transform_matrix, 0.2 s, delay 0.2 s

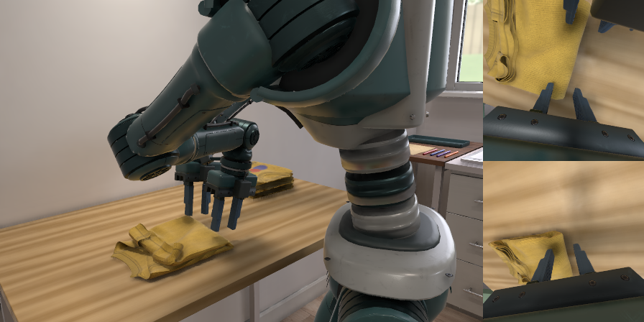R 400 -193 850, 0 21 -98, -44 -88 -19, 38. L 299 -134 849, 17 14 -97, -44 -88 -20, 39. Base. Camera -41 590 1186, 37 -90 -23, -93 -37 -2
right matrix: 0.899 -0.438 -0.002 0.400 -0.428 -0.878 0.212 -0.193 -0.095 -0.190 -0.977 0.850; gripper: 0.038
left matrix: 0.883 -0.435 0.174 0.299 -0.460 -0.877 0.140 -0.134 0.091 -0.204 -0.975 0.849; gripper: 0.039
base: 0.000 0.000 0.000

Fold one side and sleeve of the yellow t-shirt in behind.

right matrix: 0.898 -0.439 -0.002 0.400 -0.429 -0.878 0.212 -0.193 -0.095 -0.189 -0.977 0.839
left matrix: 0.882 -0.434 0.182 0.299 -0.460 -0.876 0.142 -0.134 0.098 -0.209 -0.973 0.838
